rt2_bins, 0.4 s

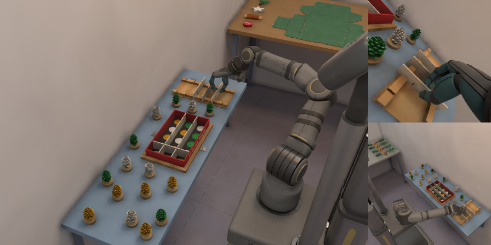R 412 -354 43, 6 0 -100, 100 1 6, 15, tips 12 26 104, 18 53 105, 4 53 106. Base. Camera 13 876 966, 31 -69 -65, -91 -41 0

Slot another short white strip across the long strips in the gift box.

0 128 128 125 128 128 128 245 128 132 128 128 124 128 128 123 128 128 128 128
